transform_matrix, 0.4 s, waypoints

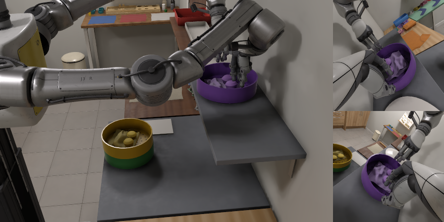R 773 -39 432, 0 0 -100, -9 100 0, 27, tips 15 29 135, 25 73 135, 7 73 135, -11 43 71. L 749 165 433, 0 0 -100, -13 99 0, 27, tips 15 -29 134, 25 -72 135, 6 -72 135, -11 -44 71. Base. Camera 464 -963 919, 6 84 -54, 100 -9 -3
right matrix: -0.996 -0.090 -0.002 0.773 -0.090 0.996 0.001 -0.039 0.002 0.001 -1.000 0.432; gripper: 0.027; thumb: 0.015 0.029 0.135; index: 0.025 0.073 0.135; middle: 0.007 0.073 0.135; ring: -0.011 0.043 0.071
left matrix: -0.991 -0.135 0.002 0.749 -0.135 0.991 -0.004 0.165 -0.002 -0.004 -1.000 0.433; gripper: 0.027; thumb: 0.015 -0.029 0.134; index: 0.025 -0.072 0.135; middle: 0.006 -0.072 0.135; ring: -0.011 -0.044 0.071
base: 0.000 0.000 0.000

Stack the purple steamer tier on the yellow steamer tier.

right matrix: -0.997 -0.081 -0.004 0.770 -0.081 0.997 -0.001 -0.041 0.004 -0.001 -1.000 0.411; gripper: 0.025; thumb: 0.015 0.030 0.135; index: 0.025 0.072 0.135; middle: 0.007 0.070 0.135; ring: -0.011 0.044 0.071
left matrix: -0.991 -0.135 -0.005 0.748 -0.135 0.991 0.002 0.167 0.005 0.003 -1.000 0.411; gripper: 0.025; thumb: 0.015 -0.031 0.134; middle: 0.006 -0.071 0.135
